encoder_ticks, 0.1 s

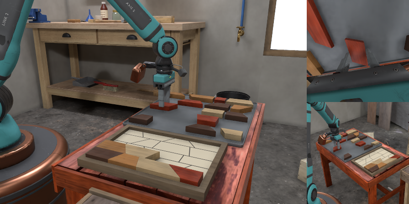R joints -36 19 118 0 43 -141, 585 378 593, 0 0 -100, -6 -100 0, 46. Camera 939 -603 926, -36 88 -30, 93 38 -1
1641,2262,3389,2048,2540,443,46

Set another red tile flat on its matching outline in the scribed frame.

1641,2262,3389,2048,2541,448,36
